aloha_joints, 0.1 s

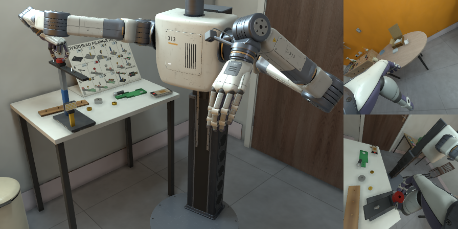R joints 103 35 90 78 -132 -107 125, 159 -654 312, -1 0 -100, -48 88 1, 27, tips 15 25 124, 24 67 125, 6 67 126, -10 43 56, -22 42 51. L joints 69 64 -33 112 70 -99 35, 520 347 433, 0 0 -100, -100 0 0, 96, tips 15 12 123, 21 -106 124, 4 -106 125, -13 -107 122, -28 -104 102. Torso joints 712. Base. Camera 1275 678 841, -76 -48 -45, -54 84 0
[1.196, 1.121, -0.583, 1.955, 1.221, -1.724, 0.603, 1.00, 0.015, 0.012, 0.123, 0.021, -0.106, 0.124, 0.004, -0.106, 0.125, -0.013, -0.107, 0.122, -0.028, -0.104, 0.102, 1.796, 0.614, 1.574, 1.368, -2.304, -1.872, 2.180, 0.28, 0.015, 0.025, 0.124, 0.024, 0.067, 0.125, 0.006, 0.067, 0.126, -0.010, 0.043, 0.056, -0.022, 0.042, 0.051, 0.712, 0.000, 0.000, 0.000]

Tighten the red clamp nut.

[1.196, 1.121, -0.583, 1.955, 1.221, -1.723, 0.603, 1.00, 0.015, 0.012, 0.123, 0.021, -0.106, 0.124, 0.004, -0.106, 0.125, -0.013, -0.107, 0.122, -0.028, -0.104, 0.102, 1.805, 0.623, 1.572, 1.362, -2.296, -1.886, 2.207, 0.14, 0.015, 0.027, 0.124, 0.024, 0.066, 0.125, 0.006, 0.066, 0.125, -0.010, 0.042, 0.056, -0.021, 0.041, 0.051, 0.713, 0.000, 0.000, 0.001]
